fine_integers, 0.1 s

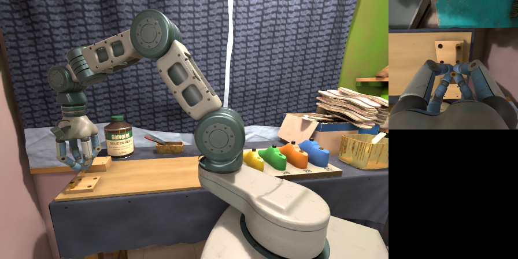R 627 85 70, 0 0 -100, 100 -8 0, 6, tips 0 -12 156, 13 0 156, 0 13 156, -12 0 156. Base. Camera 55 339 324, 51 -82 -25, -85 -53 1
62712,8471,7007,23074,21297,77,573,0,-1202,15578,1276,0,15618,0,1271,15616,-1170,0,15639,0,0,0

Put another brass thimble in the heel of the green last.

60992,5082,10852,23097,21302,64,0,0,-263,15146,-367,0,14683,0,-259,14745,474,0,14695,24,-2,-4
